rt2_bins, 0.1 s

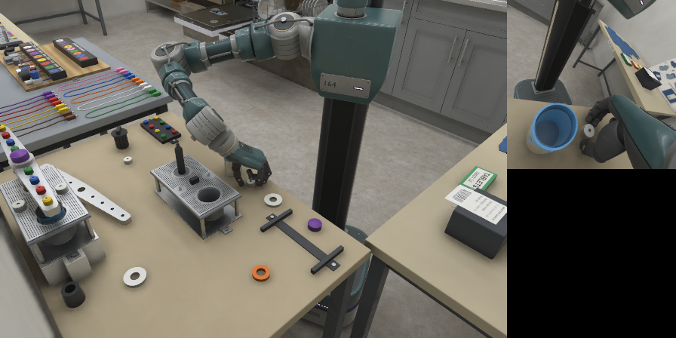R 339 -158 815, 0 0 -100, -56 83 0, 31, tips 15 23 125, 24 69 125, 6 68 126, -10 40 66, -22 39 59. Base. Camera 1062 175 1458, -73 -33 -60, -40 91 -1

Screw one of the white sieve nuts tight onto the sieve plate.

0 128 128 128 128 128 128 198 128 128 128 128 127 128 128 127 128 128 128 128 128 128 128 128 128 128
